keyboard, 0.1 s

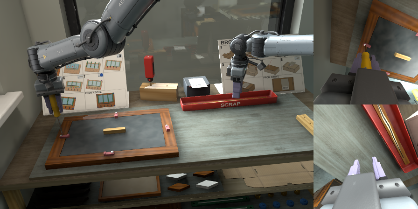R 307 539 1086, 0 100 0, 40 0 92, 40. L -420 506 962, 0 100 1, 98 0 22, 27. Base. Camera 671, -3 47 88, 100 6 0

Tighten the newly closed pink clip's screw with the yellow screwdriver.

L> d8 s5 q4 x27
